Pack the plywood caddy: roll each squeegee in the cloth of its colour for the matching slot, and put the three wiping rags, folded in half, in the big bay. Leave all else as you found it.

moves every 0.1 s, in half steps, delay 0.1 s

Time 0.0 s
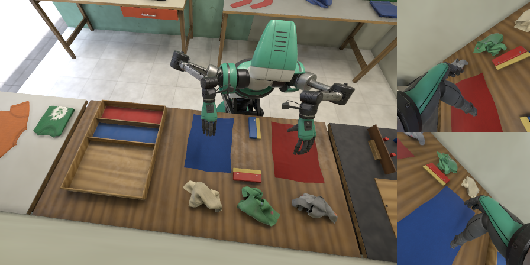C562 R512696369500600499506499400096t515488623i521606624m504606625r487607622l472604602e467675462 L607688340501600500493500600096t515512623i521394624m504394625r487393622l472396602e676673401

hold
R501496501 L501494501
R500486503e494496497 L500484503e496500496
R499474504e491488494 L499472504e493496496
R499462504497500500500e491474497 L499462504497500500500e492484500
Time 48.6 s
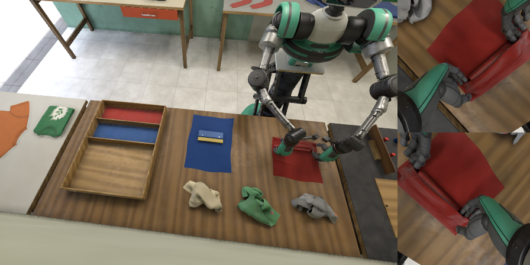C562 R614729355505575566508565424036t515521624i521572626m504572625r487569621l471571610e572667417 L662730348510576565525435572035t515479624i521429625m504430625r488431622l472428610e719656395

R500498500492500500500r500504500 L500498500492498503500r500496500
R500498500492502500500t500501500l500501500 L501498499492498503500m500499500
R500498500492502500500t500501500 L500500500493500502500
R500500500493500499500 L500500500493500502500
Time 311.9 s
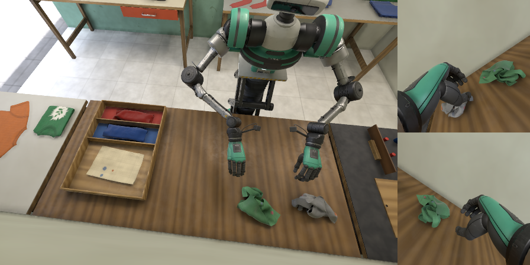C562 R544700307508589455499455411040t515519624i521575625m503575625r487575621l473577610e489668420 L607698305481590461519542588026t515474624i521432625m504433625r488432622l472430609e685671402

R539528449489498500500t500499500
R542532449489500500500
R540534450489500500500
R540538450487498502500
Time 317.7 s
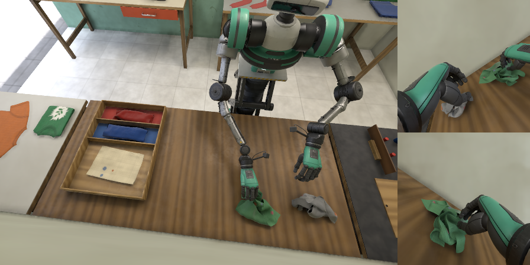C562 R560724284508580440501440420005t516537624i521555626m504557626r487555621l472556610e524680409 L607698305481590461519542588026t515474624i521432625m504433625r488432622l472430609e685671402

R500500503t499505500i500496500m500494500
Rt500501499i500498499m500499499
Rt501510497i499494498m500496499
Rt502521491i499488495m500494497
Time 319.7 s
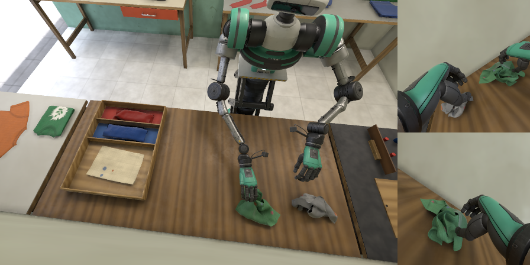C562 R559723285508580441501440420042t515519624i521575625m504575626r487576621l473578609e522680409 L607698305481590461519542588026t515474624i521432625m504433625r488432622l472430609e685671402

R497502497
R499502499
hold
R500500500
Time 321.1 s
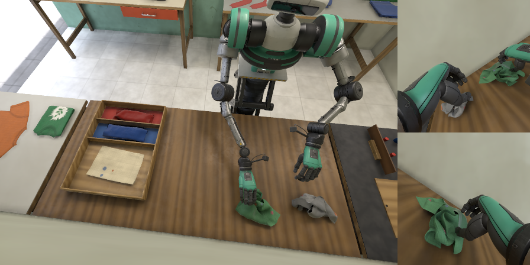C562 R557725281505581441497441419042t515519624i521575625m504575626r487576621l473578609e529678406 L607698305481590461519542588026t515474624i521432625m504433625r488432622l472430609e685671402

R500516497500506500500
R499514499500504500500
R500512500501504499500
R497508500
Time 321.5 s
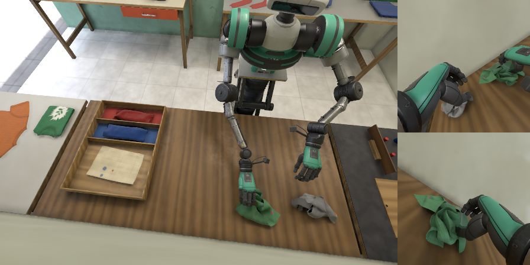C562 R557728281502581441494441419042t515519624i521575625m504575626r487576621l473578609e533678405 L607698305481590461519542588026t515474624i521432625m504433625r488432622l472430609e685671402

R500504500
Rt500499500
hold
hold
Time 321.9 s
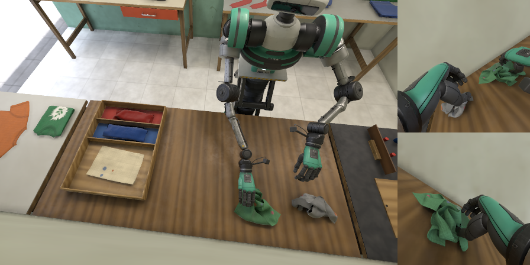C562 R557729281502581441493442419041t515519624i521575625m504575626r487576621l473578609e533677405 L607698305481590461519542588026t515474624i521432625m504433625r488432622l472430609e685671402

hold
R501500496
R503502491t499498500
R503502489
R501502490
R500502494
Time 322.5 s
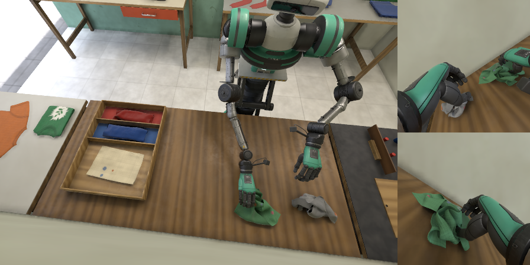C562 R557730279502581441493442419042t515518624i521575625m504575625r487576621l473578609e537674403 L607698305481590461519542588026t515474624i521432625m504433625r488432622l472430609e685671402

R500500497
hold
Rt501499501
Rt501502500i500498500m500497500r500498500l500498500
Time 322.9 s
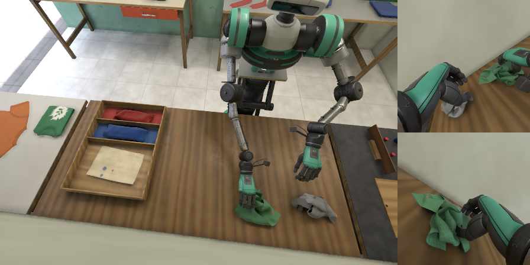C562 R557730278502581441493442419042t515518624i521575625m504575626r487576621l473578609e538673402 L607698305481590461519542588026t515474624i521432625m504433625r488432622l472430609e685671402

Rt500505500i500496500m500495500r500496500l500495500e496494496
R501502501t500505500i500496500m500495500r500496500
R499502501t500504500i500496500m500494500r500495500l500495500
R500504503t500504500i500496500m500495500r500496500l500495500
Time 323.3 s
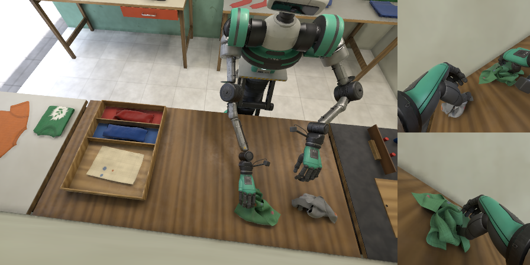C562 R557730278502581441493442419032t515523624i521571625m504570626r487572621l472573609e537673401 L607698305481590461519542588026t515474624i521432625m504433625r488432622l472430609e685671402

R500502503t500504500i500496500m500494500r500496500l500495500
R501502504t500504500i500496500m500494500r500496500l500495500
R500500506t500504500i500496500m500494500r500496500l500495500
R500500506t500504500i500496500m500494500r500496500l500495500
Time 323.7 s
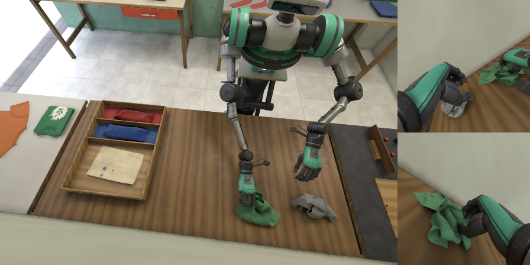C562 R558731279502581441493442419022t515527624i521566625m504562626r487567621l472567609e536674402 L607698305481590461519542588026t515474624i521432625m504433625r488432622l472430609e685671402

R500500506t500505500i500496500m500494500r500496500l500495500
R500502506i500495500m500494500r500496500l500495500
R500502506t500505500i500495500m500494500r500496500l500495500e487504502
R500500506t500505500i500495500m500494500r500496500l500495500
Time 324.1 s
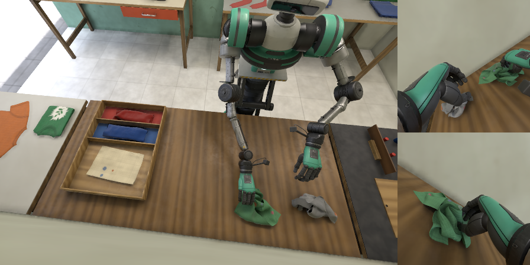C562 R558731280502581441493442419010t515532624i521561625m504555626r487562621l472561609e535675403 L607698305481590461519542588026t515474624i521432625m504433625r488432622l472430609e685671402

R500500506t500505500i500495500m500494500r500496500l500494500
R500500506t500505500i500495500m500494500r500496500l500494500
R501500504t500505500i500495500m500495499r500496500l501494500
Rt500505500i500494500r500495500l501494500
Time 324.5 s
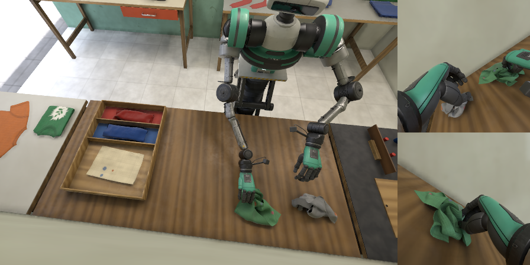C562 R558731281502581441493441419000t515537625i521556626m504549626r487557621l472554609e533676404 L607698305481590461519542588026t515474624i521432625m504433625r488432622l472430609e685671402

Rt500506499i500494499r500495500
R501498501t500508499i500493498r500495500
Rt500507499i500495499r500494500
Rt501516494i499492497m501496498r500495500
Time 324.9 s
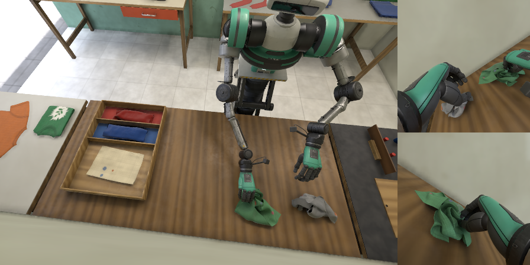C562 R558731281502581441493441419000t515539626i522553626m504547625r487551622l473549609e533676404 L607698305481590461519542588026t515474624i521432625m504433625r488432622l472430609e685671402

Rt503527488i498484494m501493497
Rt504535481i497479490m501491495
Rt504534482
hold
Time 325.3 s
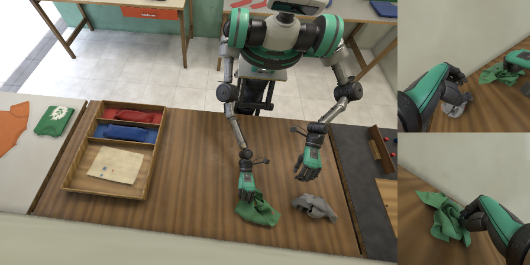C562 R558731281502581441493441419000t516543624i523554627m506545624r487547621l473549609e532676404 L607698305481590461519542588026t515474624i521432625m504433625r488432622l472430609e685671402

R499498501t504532483i496478490
R499488501 L504496504503502503500
R500476503501498501500 L510492510504506504500
R502458507501496501500 L517488517507508507500
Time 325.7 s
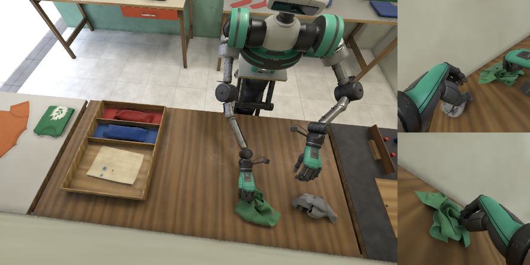C562 R558729282502581442493442419000t516543624i523555627m507544624r487547621l473549609e530677405 L608698306479590463520541589026t515474624i521432625m504433625r488432622l472430609e687670402

R503444511500494500500 L522486524510512510500
R502430516500492500500 L524486527514516514500
R502422521503490500500 L524484529516518515500
R502418524503486500500 L523484528516516513500
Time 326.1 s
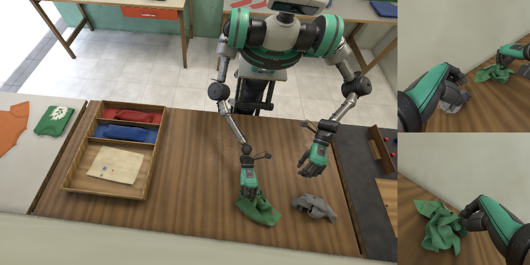C562 R558716285505582442498442418000t516543624i523555627m507544624r487547621l473549609e518677408 L612695311468591473526535590026t515474624i521432625m504433625r488432622l472430609e695664405

R502418527504484501500 L519486527514514511500
R502418530504484501500e429458501 L514488525513514510500
R502418535504482501500 L513490524511512511500
R502420538506482500500 L513490521511512511500
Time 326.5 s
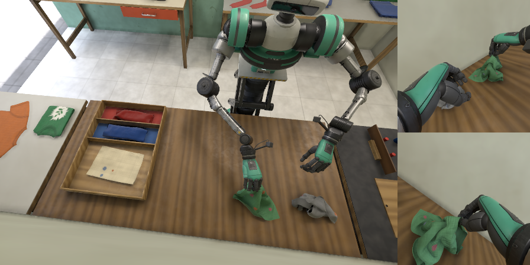C562 R559699291510583445508444417000t516543624i523555627m507544624r487547621l473549609e504669408 L615693317460590485532529590026t515474624i521432625m504433625r488432622l472430609e700658408

R502420541506482500500 L512492520511512508500
R503420542504482501500 L512492520511514508500
R502422544504482501500 L509494520513514510500
R502424547504482501500 L509492520511512511500
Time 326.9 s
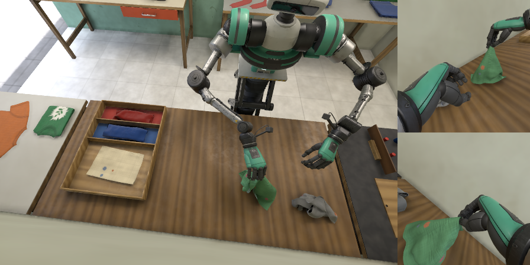C562 R560684300516585450519447417000t516543624i523555627m507544624r487547621l473549609e493660410 L617691321453588497538524589026t515474624i521432625m504433625r488432622l472430609e703655410

R502424547504484501500e456446510 L507492521510512510500
R502424547504484501500 L507492524510512510500
R503426548504482501500 L505492524513514510500
R505430549506480503500 L503494525516516510500e504494501
